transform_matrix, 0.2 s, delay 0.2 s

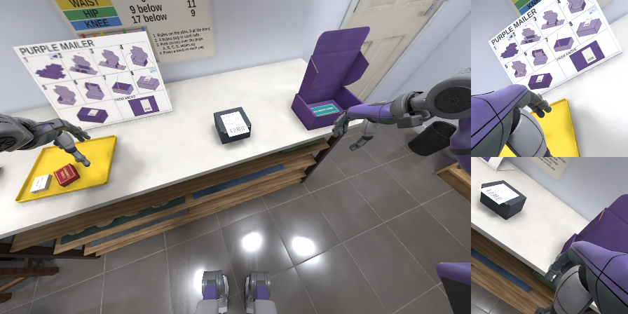R 458 -320 142, -8 -3 -100, 94 34 -9, 44, tips 15 17 124, 21 76 126, 4 76 125, -13 77 122. L 438 451 118, 2 0 -100, -86 -51 -2, 91, tips 15 6 124, 24 -100 125, 7 -99 126, -10 -40 66. Base. Head 0 56. Camera 159 0 492, 56 0 -83, 0 -100 0
right matrix: -0.340 0.937 -0.081 0.458 0.940 0.339 -0.031 -0.320 -0.001 -0.087 -0.996 0.142; gripper: 0.044; thumb: 0.015 0.017 0.124; index: 0.021 0.076 0.126; middle: 0.004 0.076 0.125; ring: -0.013 0.077 0.122
left matrix: 0.508 -0.861 0.023 0.438 -0.861 -0.508 0.003 0.451 0.009 -0.021 -1.000 0.118; gripper: 0.091; thumb: 0.015 0.006 0.124; index: 0.024 -0.100 0.125; middle: 0.007 -0.099 0.126; ring: -0.010 -0.040 0.066
base: 0.000 0.000 0.000
head: 0.001 0.978

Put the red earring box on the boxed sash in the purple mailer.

right matrix: -0.340 0.937 -0.082 0.458 0.940 0.339 -0.032 -0.320 -0.002 -0.087 -0.996 0.142; gripper: 0.045; thumb: 0.015 0.018 0.125; index: 0.022 0.076 0.126; middle: 0.004 0.076 0.126
left matrix: 0.715 -0.699 0.004 0.396 -0.699 -0.715 0.003 0.545 0.001 -0.005 -1.000 0.074; gripper: 0.090; middle: 0.007 -0.099 0.125; ring: -0.010 -0.040 0.065
